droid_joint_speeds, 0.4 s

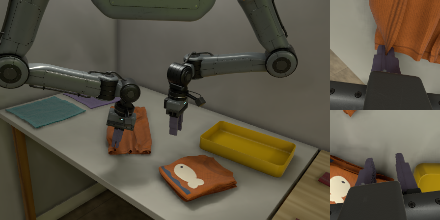R joints -12 39 -57 124 -60 -79 70, 83 -130 99, 0 -1 -100, 82 -58 0, 35. L joints -3 29 -76 108 -9 -91 78, 102 85 45, 2 21 -98, -15 -97 -21, 3. Torso joints 616. Base. Camera -877 160 612, 89 -23 -40, -22 -97 6

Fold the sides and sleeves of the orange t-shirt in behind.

[0.00, 0.00, 0.00, 0.00, 0.00, 0.00, 0.00, 0.62, 0.14, -0.30, -0.21, -0.37, 0.08, -0.20, 0.19, 0.99, 0.000, 0.000, 0.000, 0.000]
